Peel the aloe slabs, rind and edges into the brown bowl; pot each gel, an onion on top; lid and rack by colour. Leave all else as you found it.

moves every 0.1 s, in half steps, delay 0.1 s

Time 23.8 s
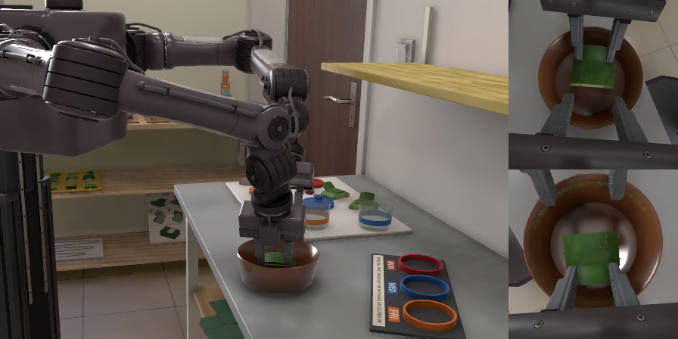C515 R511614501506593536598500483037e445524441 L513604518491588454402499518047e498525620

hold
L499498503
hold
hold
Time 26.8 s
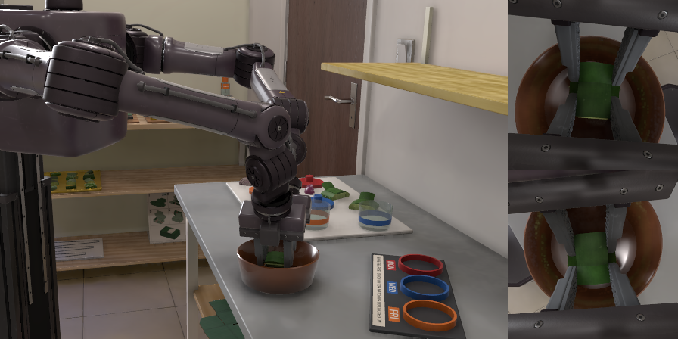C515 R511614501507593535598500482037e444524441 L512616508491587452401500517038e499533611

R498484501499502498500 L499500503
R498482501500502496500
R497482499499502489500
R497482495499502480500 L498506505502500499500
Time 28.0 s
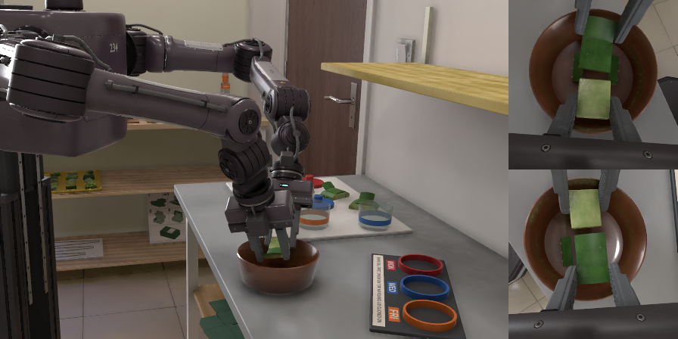C515 R511610500524592532596482480037e437524435 L514610521491587452402500518037e497529623

R502532517504496525500e551506539 L500444504e502470504
R504536525505494527500e561510550 L497460504e498472501
R502528530503496519500e546512542 L499478503e501486497
R499512525501500506510e525508523 Le502498499
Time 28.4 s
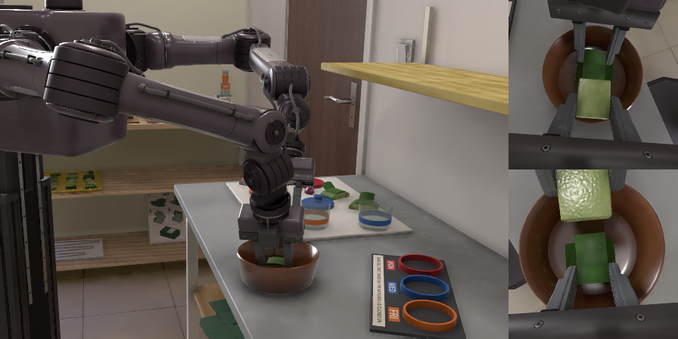C515 R512617504507593535598500482037e447525443 L515601521491587452402500518037e497524624

R499502516501500502509e515506512
R498498505500500500500 L496498500
hold
R498498501
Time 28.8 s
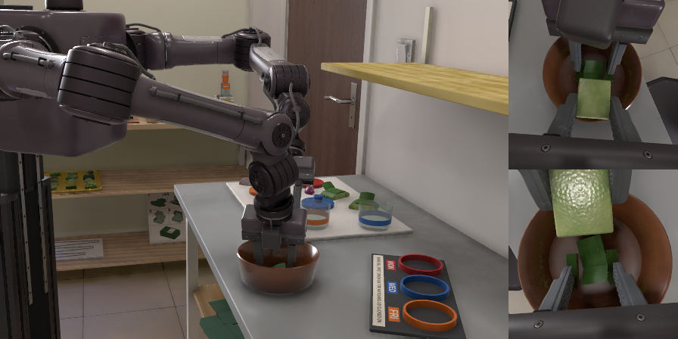C515 R512617506506593535598500482046e448526444 L514601521491587452402500518037e497524624

hold
hold
hold
hold
R498488501 L498496519504500500500
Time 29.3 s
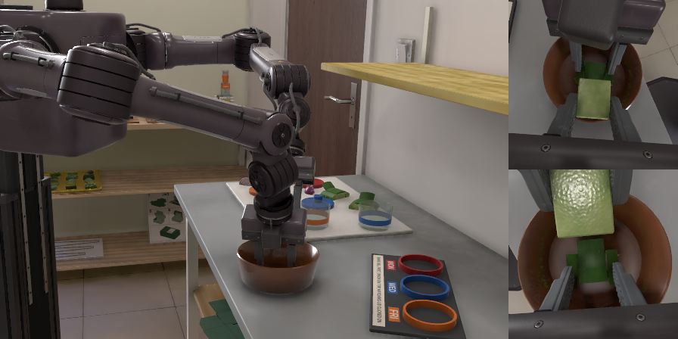C515 R512618506506593535598500482046e448526444 L514601521491587452402500518037e497524624

R498474501 L499492541508500498500
R498454501 L499490572513498498500
R494438496 L501490603518498500500
R478438475496504502500 L499492622522494500500
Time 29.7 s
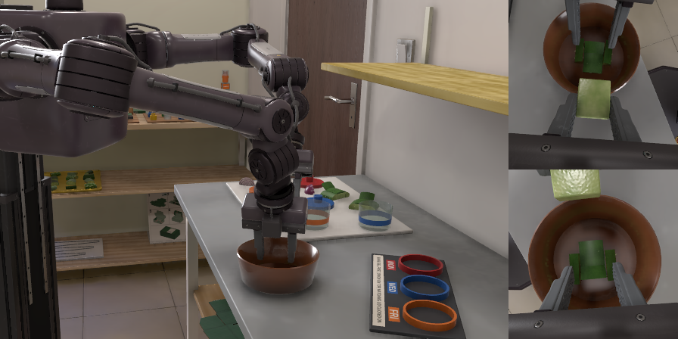C515 R512610506506593535598500482046e447524443 L515599533492591459401499517037e495522629

R462448448493510504500 L498496629522492500500e471480558
R443462419490514503500 L498500629522488500500e467480555
R428474400490516503500 L497502630522486500500
R423482393489516505500e414484450 L496502628522484500500
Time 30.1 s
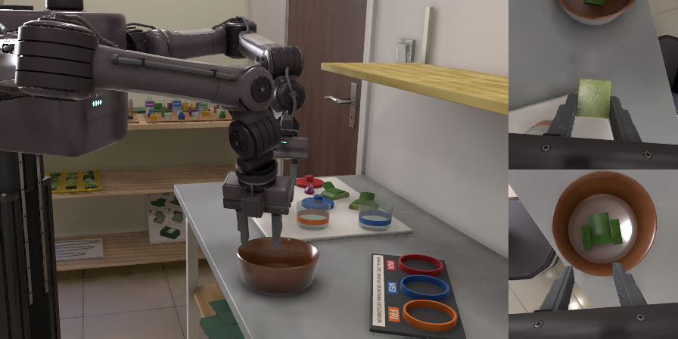C515 R500600490508596528596501472046e432518432 L515599565496597475400497508037e486517647

R426482394489516505500 L496504628521480501500
R428482400488516504500 L496508632521478501500e456492550
R433484408488516504500 L493510632520476499500e449490551
R449488432493512504500 L491508624519474497500
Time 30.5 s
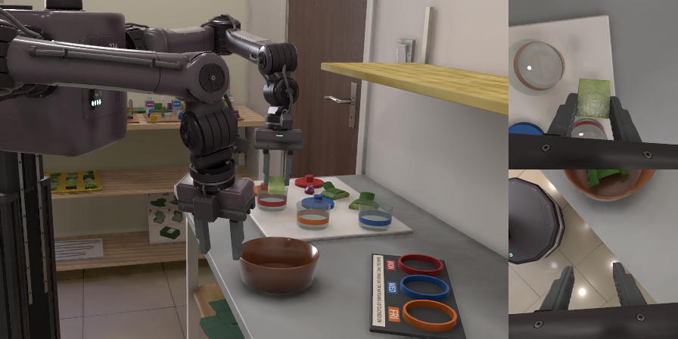C515 R486596470508597521592500462046e417516426 L514600590498599488400497493037e478517657

R469492457495506503500 L489508611517474498500
R487496480 L495506583513480500500
L497504551509488500500
L498502523506494499500
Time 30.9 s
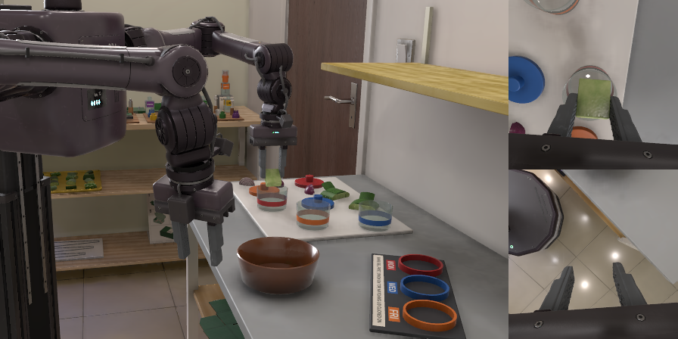C515 R481595462508598517591500458046e407517423 L513602612500600499403500476037e466519667

R497500499
hold
hold
hold
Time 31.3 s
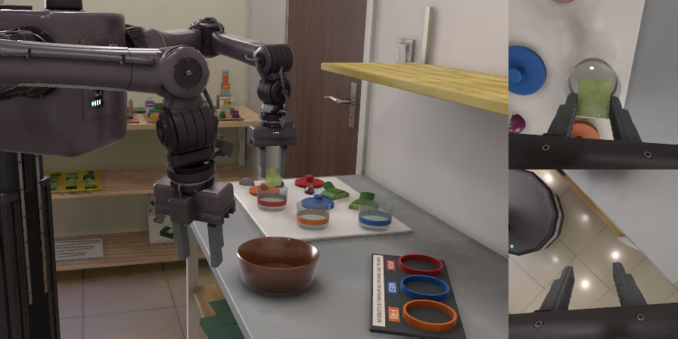C515 R480595462507598517591501458046e407517423 L513602613500600500403501475037e466519667

L498498501
L498506501498498501500
L500518500
L500532500
L497544499
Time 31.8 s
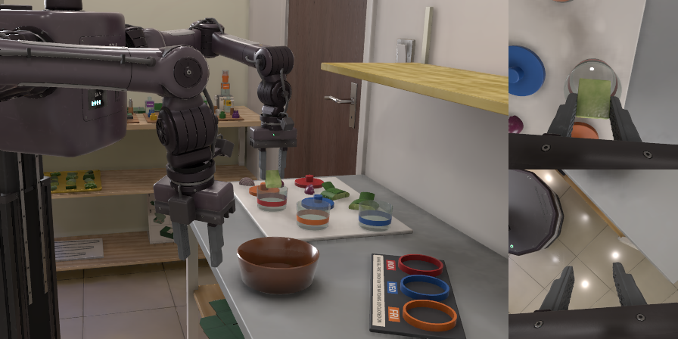C515 R481595462507598517591501458046e407517423 L513605613500600500403500474037e467520667

L498546501
L498536501
L498524501
L497516499
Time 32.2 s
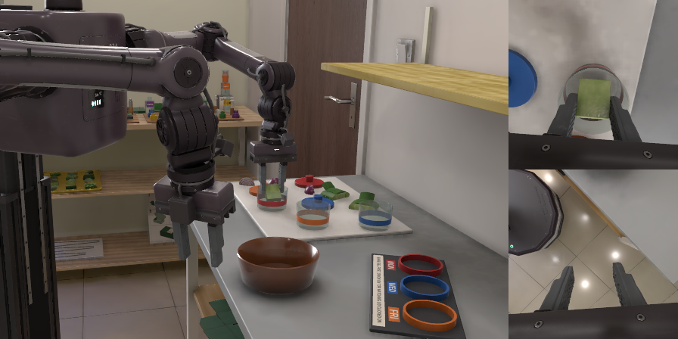C515 R481595462507598517591501458046e407517423 L513614613500600500403500474037e468522666

L496510500500500500510
L498504501500500500505
L500502500
hold
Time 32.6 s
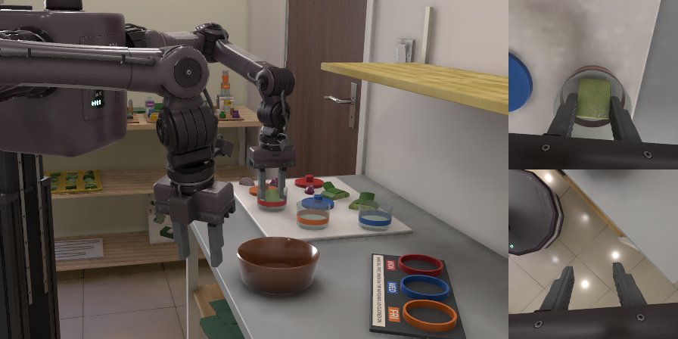C515 R481595462507598517591501458046e407517423 L513617613500600500403500474037e468522666

hold
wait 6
L497498499
hold
hold
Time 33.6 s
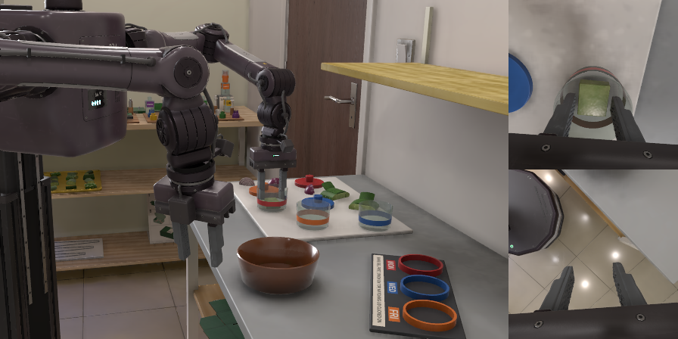C515 R481595462507598517591501458046e407517423 L513617613500600500403500474042e468522666

L498490501e502490499
L498478501
L497462499
L502450499497498499540
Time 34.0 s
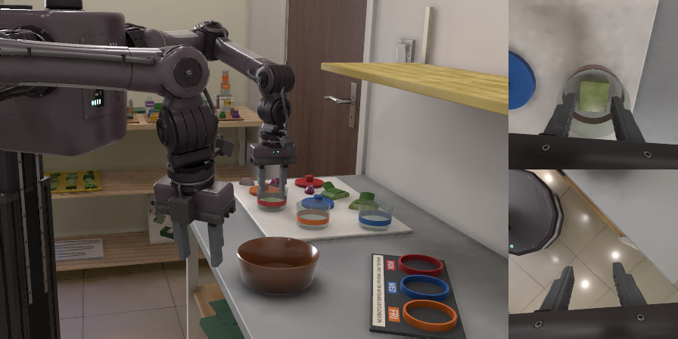C515 R481595462507598517591501458046e407517423 L513612613500600500403500474042e468521666

L533444494486492494540
L566450489473484487540
L598476481461480482540
L621504477455480478540
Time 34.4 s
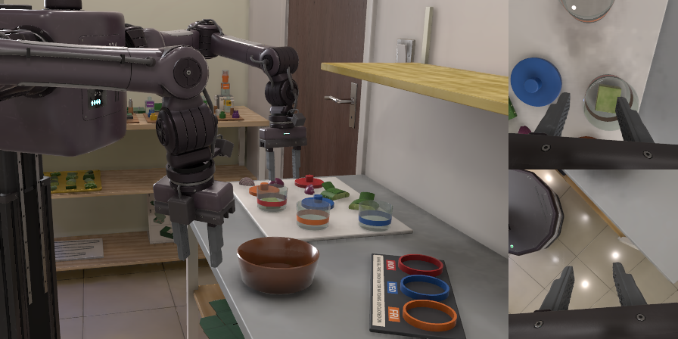C515 R480595462507598517591501458046e407517423 L523603611507599485406502466062e464520669

L627526471455482478529
L622538462460486478500e536512477
L611544454469490482500e555514458
L596544451477492489500e566522448
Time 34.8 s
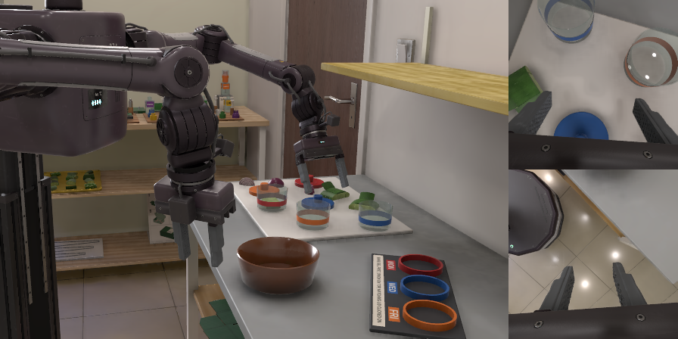C515 R481595462507598517591501458046e407517423 L551609603525587458411503454098e468523666

L566536457485494497500e555520449
L538522469493496499500
L514508484
L500502496
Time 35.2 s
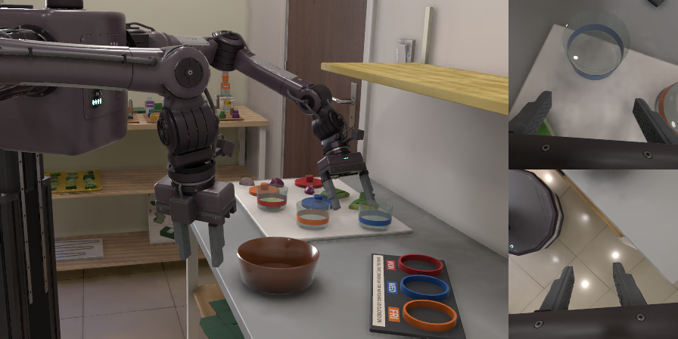C515 R481595462507598517591501458046e407517423 L564616595528582451413500450098e479527656

L497500499499500498500
hold
hold
L505500488
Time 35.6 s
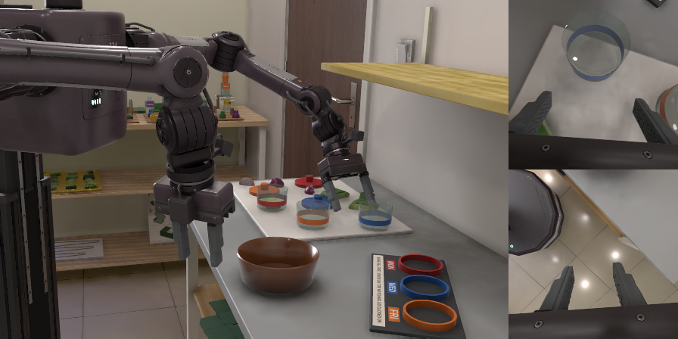C515 R481595462507598517591501458046e407517423 L564616595529582450413500450098e479527656

L512500476
L522500460
L529502451
L526502451
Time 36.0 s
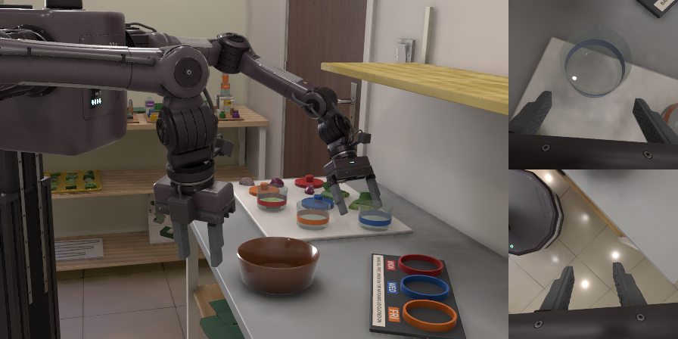C515 R481595462507598517591501458046e407517423 L569617587529582450413500451098e485528650

L523502457
L518500469
L510500479498500501478
L503500489
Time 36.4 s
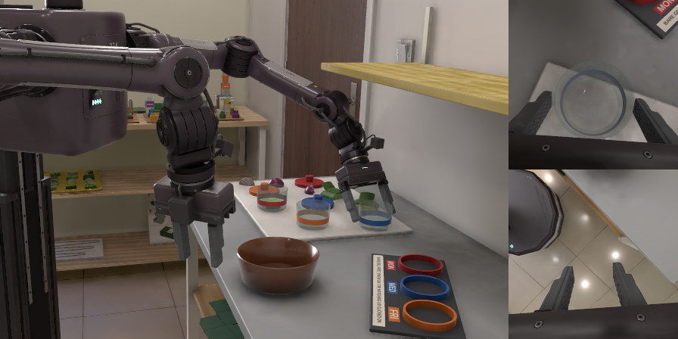C515 R481595462507598517591501458046e407517423 L574618580528582450413500451098e489530643

L500498496
L499498498
hold
hold
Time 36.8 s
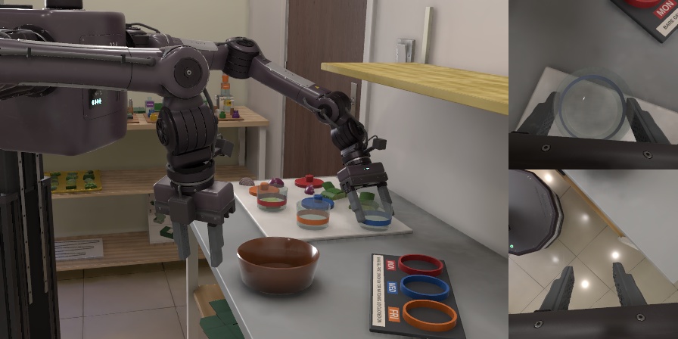C515 R481595462507598517591501458046e407517423 L574618579528582450413499450078e489530643

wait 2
L496482502503502496500
L495466503503506489500
L485458505510522470500
L474458511517538453500e468472548
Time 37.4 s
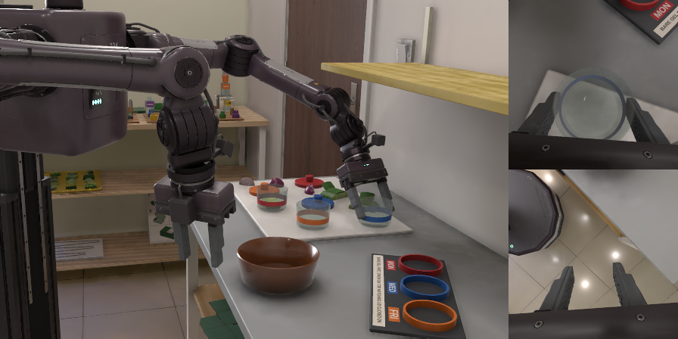C515 R481595462507598517591501458046e407517423 L573613579531581450411506454078e486527647

L466462513525548444500
L462466513533554441500
L460470514539554444500
L457472513545554448500
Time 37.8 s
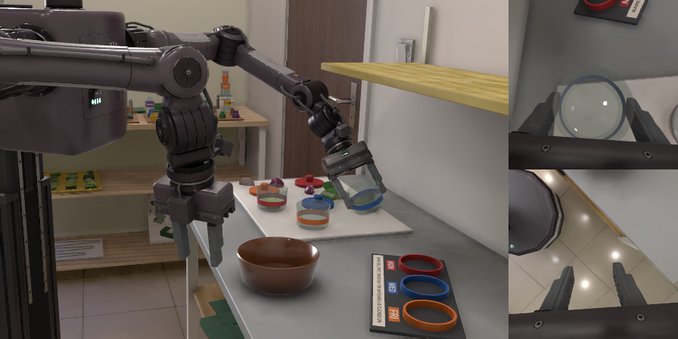C515 R480595462507598517591501458046e407516423 L566605582546575452414550495078e477522659

L454476512549554450500
L455478514552556453500e467500528
L455478514554556457500
L453480513557554462500
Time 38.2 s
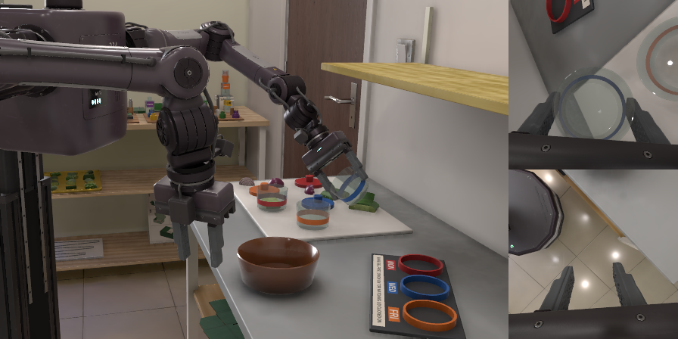C515 R481595462507598517591501458046e407517423 L558601585555573458441569543078e471521664

L454482512561554465500e477502516
L454484512562556468500
L454488510562556473500
L454488510563556474500
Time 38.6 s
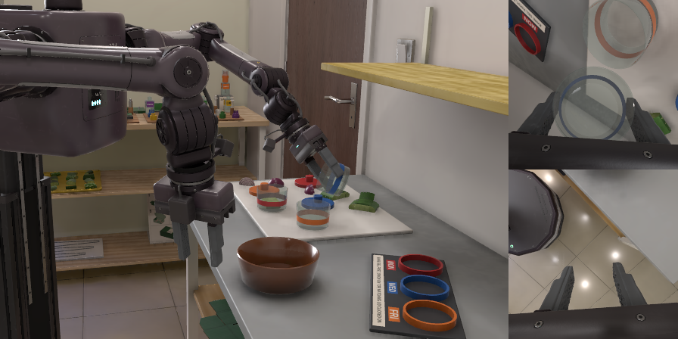C515 R481595462507598517591501458046e407517423 L548597587559574468486549586078e464522669

L454490510565556478500
L455492509565556482500
L457494508565558487500
L457498508566558489500
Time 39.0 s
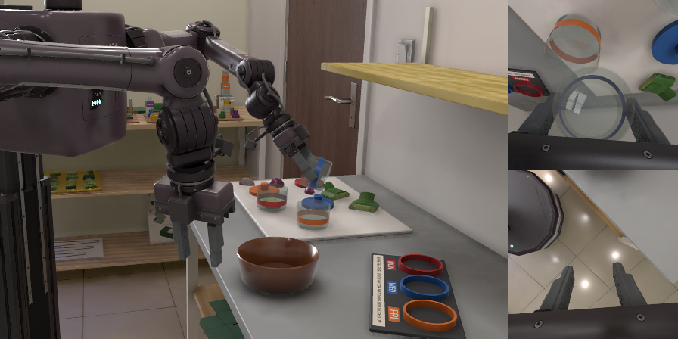C515 R481595462507598517591501458046e407517423 L537595590560577481537494593078e463520669

L459500508565558491500
L460502505565558496500
L460506505567558499500
L462510504566560502500
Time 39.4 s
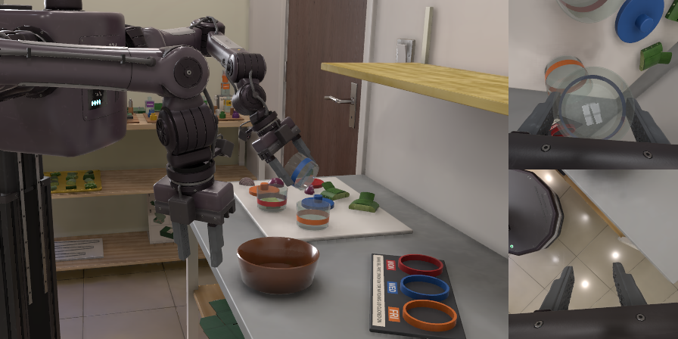C515 R481595462507598517591501458046e407517423 L528595591559581494570453554078e470516664

L465512502564560507500
L466516499564558510500e558464434
L468520498562558511500e560462420
L471524497561560514500e556470415
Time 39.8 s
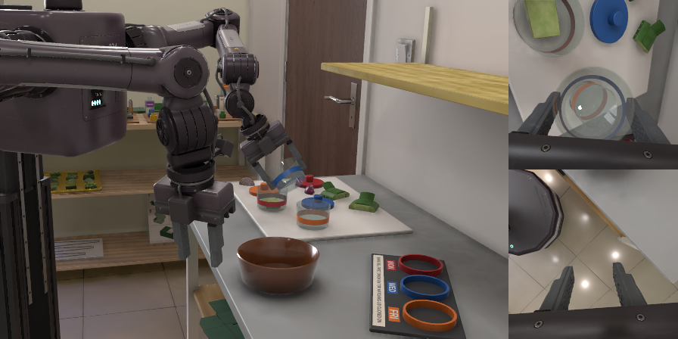C515 R481595462507598517591501458046e407517423 L521598591555583507583445498078e479511655

L475530495561562518500e551480411
L477538494560560521500e548482401
L485544492556558521500e541484396
L490544489548554520500e532500405
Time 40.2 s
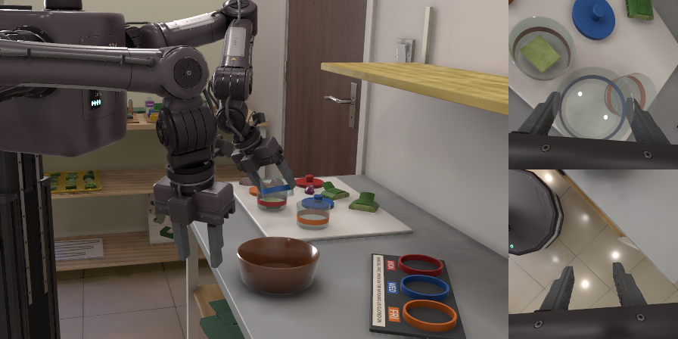C515 R481595462507598517591501458046e407517423 L516605590551583521573471439078e490505635

L495538489535540516500
L496528493521524510500
L499514498509512504500
hold
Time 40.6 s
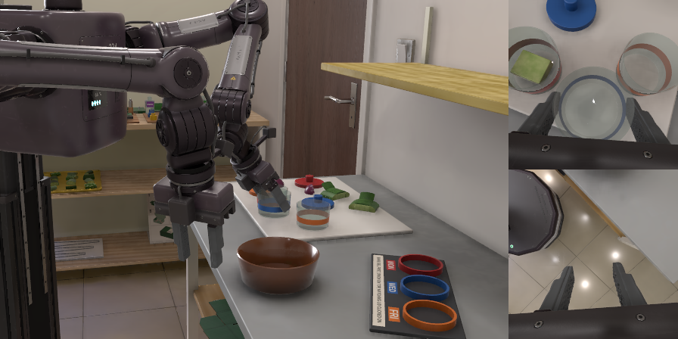C515 R481595461507598517591501458046e407517423 L515614588549582529551500414078e496507619

hold
hold
L498506501
L498512501
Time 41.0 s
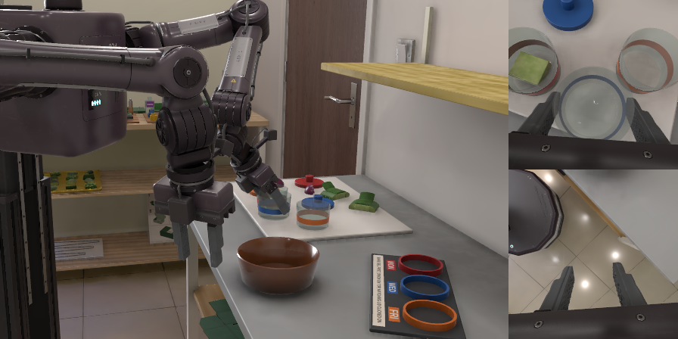C515 R481595462507598517591501458046e407517423 L515614588549582529550501413078e496507619

L499514503499500498500
L499512503499500498520
hold
L498502501
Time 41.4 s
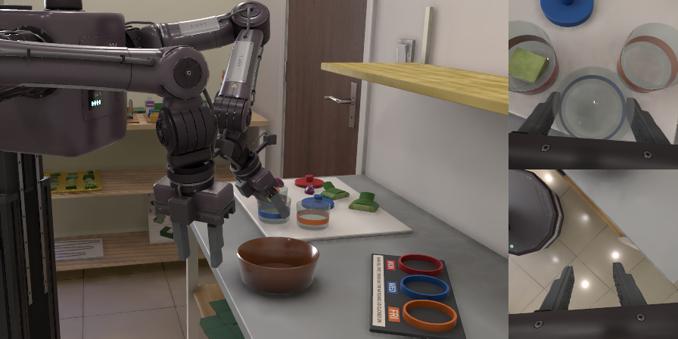C515 R481595461507598517591501458046e407517423 L515617588550582529550500413078e496509618

hold
hold
hold
hold
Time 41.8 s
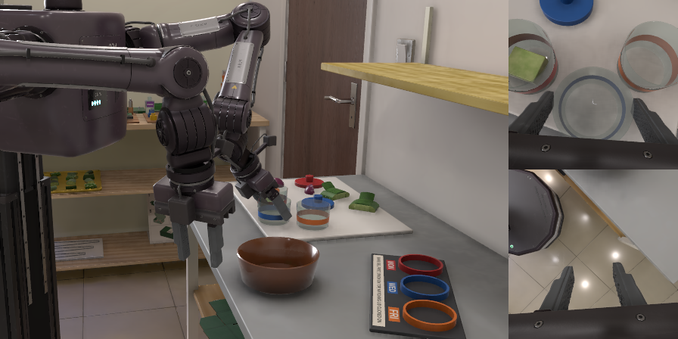C515 R481595461507598517591501458046e407517423 L515617588550582529550500413098e496509618

hold
hold
L496486500
L493470499
L489450497e489462501
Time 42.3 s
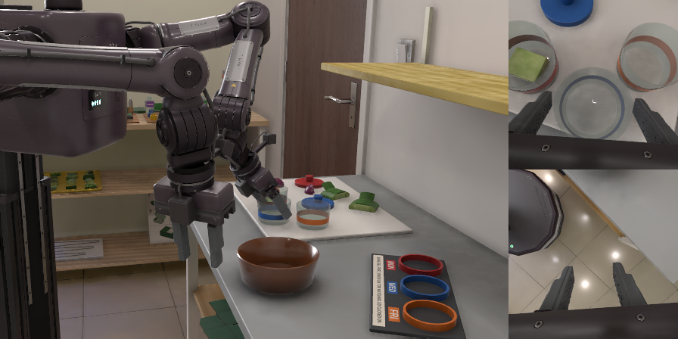C515 R481595461507598517591501458046e407517423 L515614587550582529550500413098e496507618

L487438496497496499460e482440496
L493442504487482496460e478446518
L503456514474464493460
L514472527462446488500
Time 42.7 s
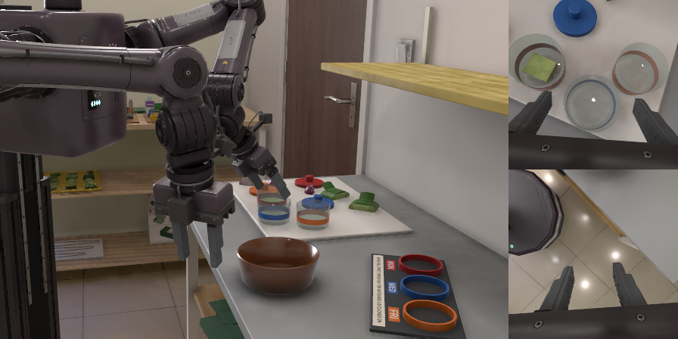C515 R480595461507598517591501458046e407517423 L513603587549583527558493419098e492498620

L520486535454434485460
L522492538452430486470
L522494538453428488500
L524498537455426487500
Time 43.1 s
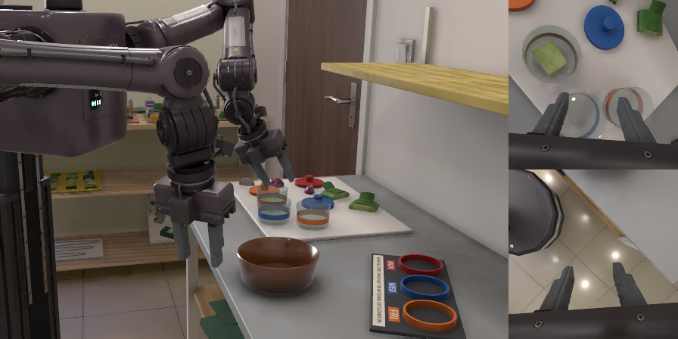C515 R481595462507598517591501458046e407517423 L519600596544587521588462472050e484500643

L524500537456426489500
L522500538457426491500e463526559
L522502538455426491500
L524502537458426492500e462542553
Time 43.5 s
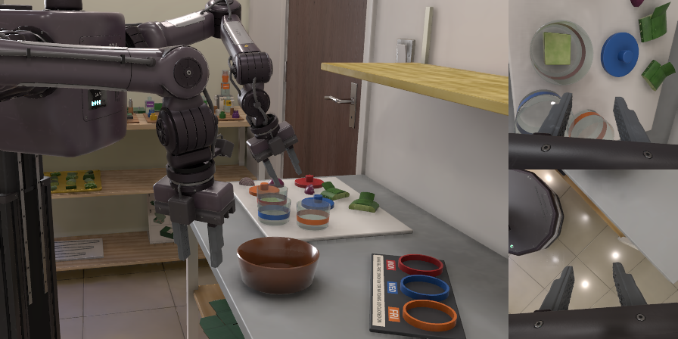C515 R481595462507598517591501458046e407517423 L524601604540590515582457538050e475507657

L524502537459424494500
L522504538461424498500
L524504537461424498500
L524504537463422499500
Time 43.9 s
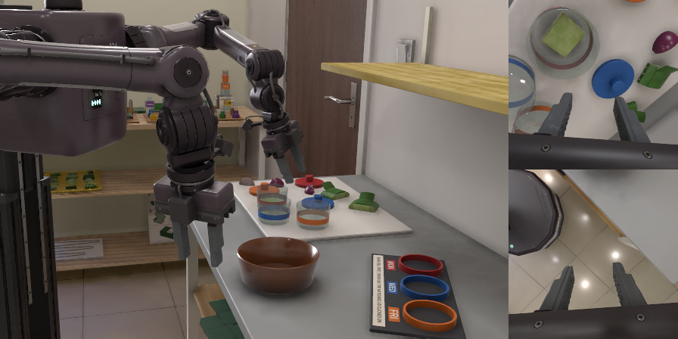C515 R481595462507598517591501458046e407517423 L530602612535593509543476587050e468515666

L523504536464422500500
L523504536464420500500
L522506538465420502500
L522506538466420504500
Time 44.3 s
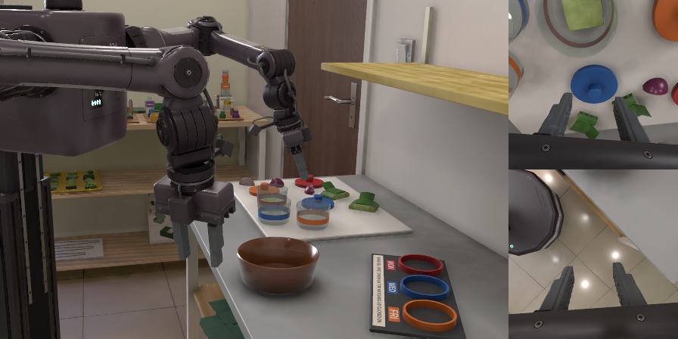C515 R481595462507598517591501458046e407517423 L535603620530595503484502599050e463519669

L523506536469420505500
L521508536470420507500
L523506536470420507500
L523506536471418510500
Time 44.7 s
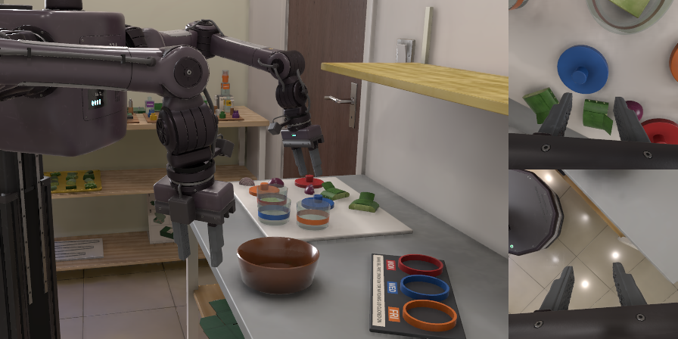C515 R481595462507598517591501458046e407517423 L541605628526597497430521568050e462521670

L523508536472418512500
L523508536472418512500
L523508536475418513500
L523508536476418515500e523496484
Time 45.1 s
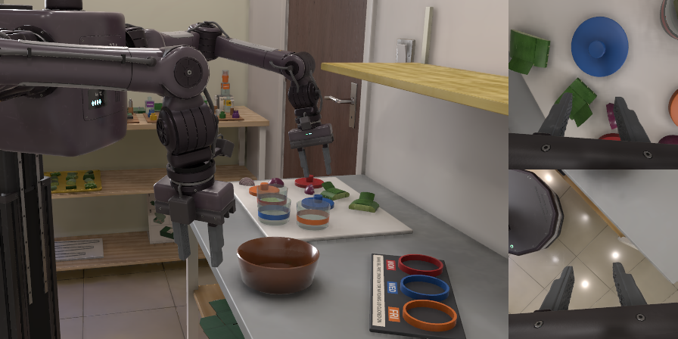C515 R481595462507598517591501458046e407517423 L545607635520598491404522516050e464522669

L523510536477418516500
L522508534480422517500
L517510529483430515500
L514506522488448513500
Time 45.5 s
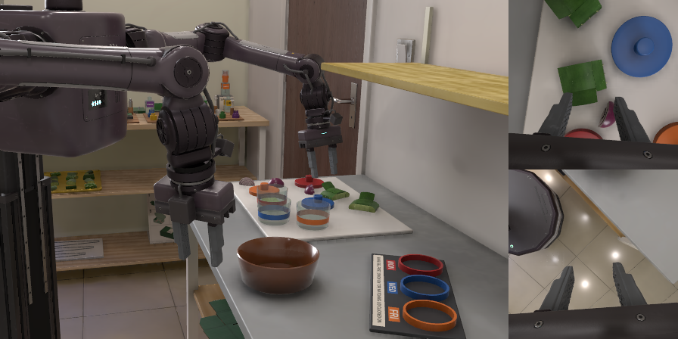C515 R481595462507598517591501458046e407517423 L551609643515598486411507455050e469522666

L507502514493468508500
L502500504497484504500
L498498501
hold
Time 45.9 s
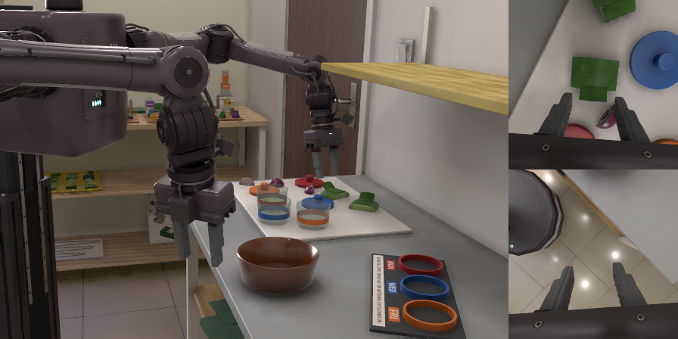C515 R481595462507598517591501458046e407517423 L553610646513598484423500436050e472523663

hold
L500516496499502498500
L502532490
L502534490
L501526493501500497483
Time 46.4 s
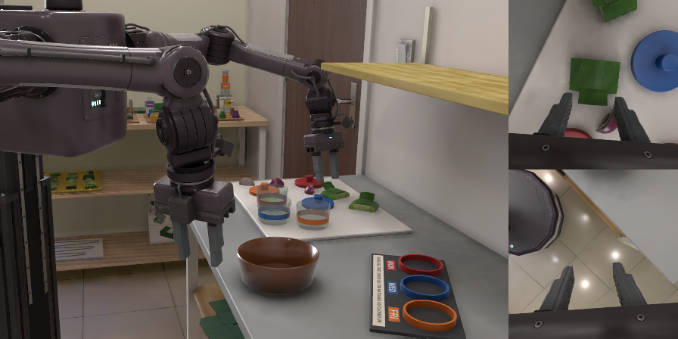C515 R481595462507598517591501458046e407517423 L553615645513598484422500437050e473524662

L498516496
L497504499500500500500
hold
hold
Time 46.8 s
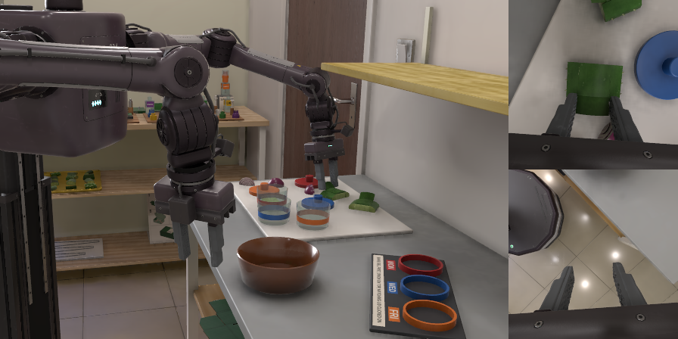C515 R481595462507598517591501458046e407517423 L554618644514598484422500437038e474525662

hold
L497498499500500500494
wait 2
L496482497
L492464488497502499500
L477452455493506495500e476482519
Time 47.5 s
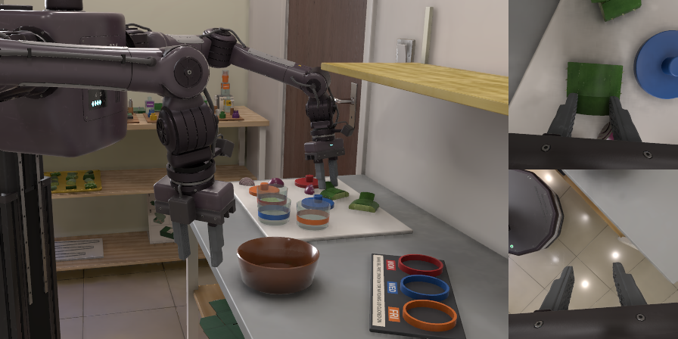C515 R481595462507598517591501458046e407517423 L554617644513598484422500437037e473525662

L461450423487510491500
L453454398485514492500
L450462389485518492500
L453470382487520493500
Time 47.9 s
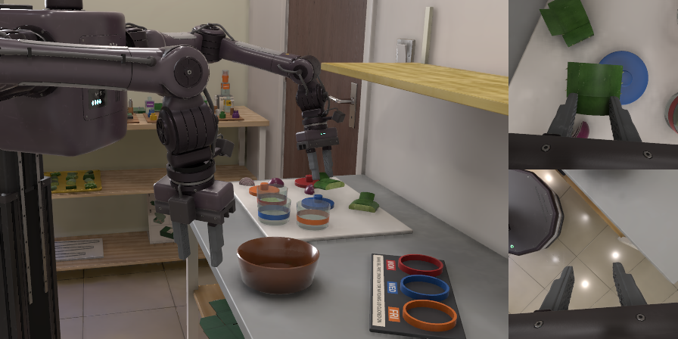C515 R480595462507598517591501458046e407517423 L547607629517595475418499443037e466523668

L454474380490520494500
L456476379493520495500
L456478379495522496500e528488481
L458480378496522497500
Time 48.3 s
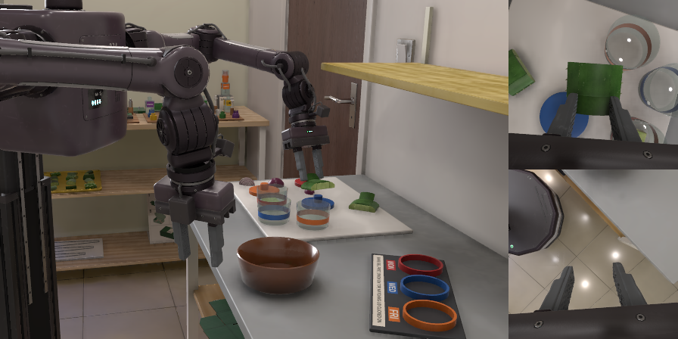C515 R481595462507598517591501458046e407517423 L536601599517592465409500458037e466522667

L461480376496524497500
L461484376498524496500
L464486377501524497500
L464488377502526499500e567480425
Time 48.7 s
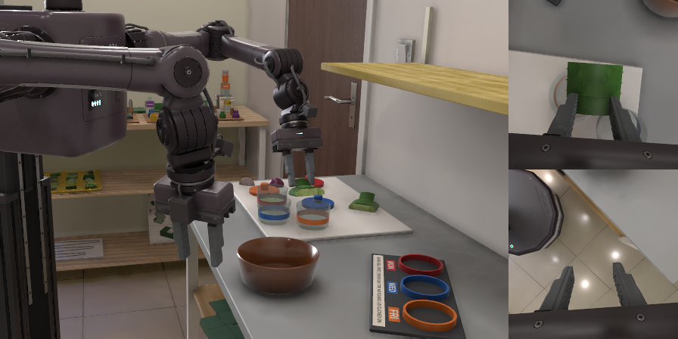C515 R481595462507598517591501458046e407517423 L527597572512592461403502475037e478520657

R499500503 L466490376500526500500e565478413
R510500515504498498500 L467492378502526499500
R524502535508494498500 L469496377503528501500
R545504562514488497500 L469504377503528501500
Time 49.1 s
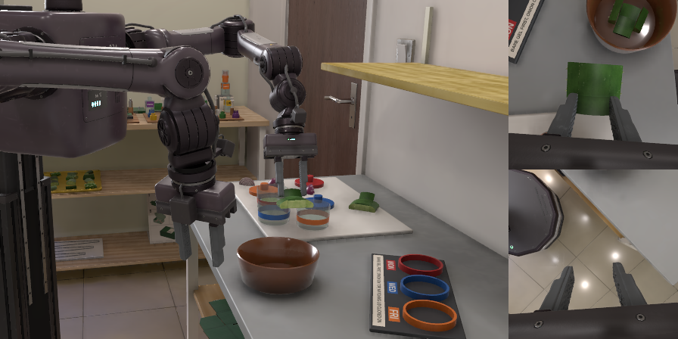C515 R482595464508598519591501459046e410517424 L520596544504592462400502495037e492516636

R566508590520484494500e577496523 L472512379503528501500
R578510604523482493500e584500529 L476528400503526501500
R580510608522480491500e584508533 L482542426501520502500
R577512607522480491500e583516539 L489548461501510502500
